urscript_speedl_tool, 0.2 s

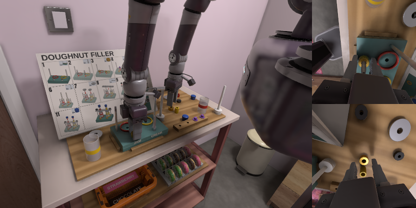R 106 380 713, -1 100 0, 48 1 87, 40. L -50 373 450, 1 100 -1, -45 1 89, 33. Base. Camera 438, 3 49 87, 100 -7 0

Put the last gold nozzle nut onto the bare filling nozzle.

speedl(in_tool([0.000, 0.000, 0.000, 0.00, 0.00, 0.00]), a=5) # right
rq_move(147) # right
speedl(in_tool([0.002, -0.004, -0.001, -0.01, 0.00, -2.07]), a=5) # left
rq_move(165) # left
set_base([0.000, 0.000, 0.00])
